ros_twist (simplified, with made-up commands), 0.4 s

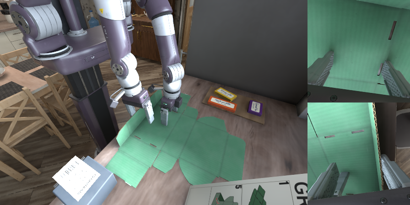R 399 -128 79, 19 3 -98, -98 -2 -19, 80. L 468 -7 15, 1 0 -100, 0 100 0, 93. Base. Camera 652 -429 497, -41 63 -66, 85 53 -2

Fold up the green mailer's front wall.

right_twist: {linear: {x: -0.052, y: -0.001, z: -0.037}, angular: {x: -0.07, y: 0.40, z: -0.01}}
right_gripper: {position: 0.026}
left_twist: {linear: {x: 0.001, y: 0.000, z: 0.000}, angular: {x: 0.00, y: 0.00, z: 0.00}}
left_gripper: {position: 0.093}
cmd_vel: {linear: {x: 0.000, y: 0.000}, angular: {z: 0.000}}
